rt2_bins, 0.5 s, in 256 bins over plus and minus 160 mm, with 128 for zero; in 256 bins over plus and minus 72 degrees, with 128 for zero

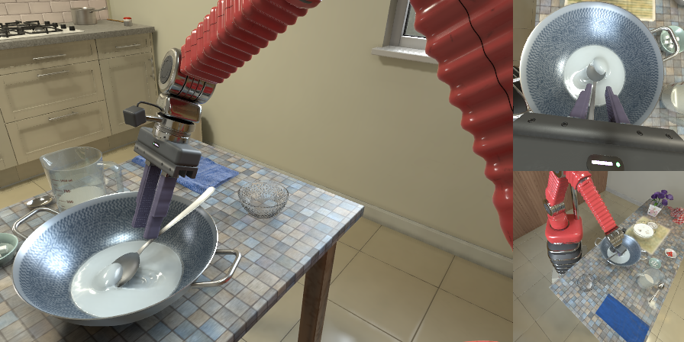R 418 448 886, -23 33 -92, 82 58 0, 32. Camera -137 341 1290, 87 -14 -47, -15 -99 2

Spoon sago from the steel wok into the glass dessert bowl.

0 122 128 104 134 121 132 191
